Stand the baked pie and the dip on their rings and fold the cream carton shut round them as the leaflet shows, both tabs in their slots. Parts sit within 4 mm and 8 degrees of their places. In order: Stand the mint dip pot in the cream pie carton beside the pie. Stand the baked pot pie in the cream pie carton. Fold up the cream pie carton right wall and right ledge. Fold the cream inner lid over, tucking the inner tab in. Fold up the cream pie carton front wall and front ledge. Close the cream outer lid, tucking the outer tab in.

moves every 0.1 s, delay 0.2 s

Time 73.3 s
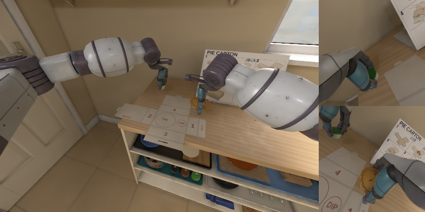C538 R549592374500600500532500595096t521498654i529615655m506612655e623562270 L506592421500600500464500407037t521472653i530415655m506415654e393542344 E525538

R447499487e472500524
R447499487e471498524
R448498487500501500500e470499524
R452498488e470501522
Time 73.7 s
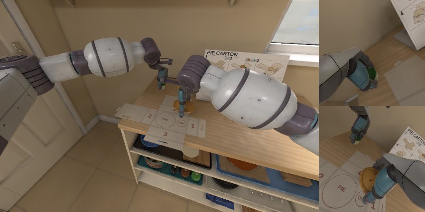C538 R526592369500600500532500595096t521498654i529615655m506612655e612563280 L506592421500600500464500407037t521472653i530415655m506415654e393542344 E525538

R464498491e476500516
R478498495
R490499497
R497500499
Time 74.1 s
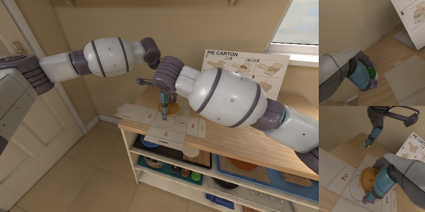C538 R510592365500600500533500594096t521498654i529615655m506612655e602563287 L506592421500600500464500407037t521472653i530415655m506415654e393542344 E525538

hold
hold
R499508500
R498517499
